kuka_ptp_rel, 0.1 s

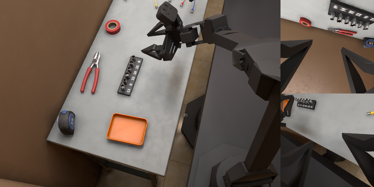R joints 54 3 116 10 26 -164, 313 -92 144, 27 51 -81, 56 -77 -30, 66. L joints 65 18 113 99 -53 -60, 399 133 132, 87 0 -49, 0 100 1, 66. Camera 235 586 735, 19 -40 -89, -95 -29 -8

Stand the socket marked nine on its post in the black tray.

END
